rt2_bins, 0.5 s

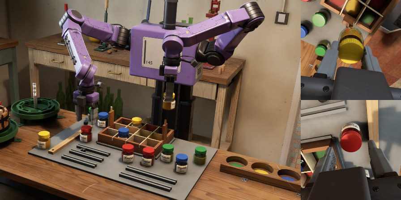R 530 -169 109, 0 0 -100, -4 -100 0, 60. L 426 152 252, -1 1 -100, -96 -29 0, 43. Base. Camera 1813 606 789, -87 -34 -36, -38 92 6

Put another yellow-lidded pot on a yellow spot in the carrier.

0 128 128 128 128 128 128 92 136 101 47 126 126 115 166 128 128 128
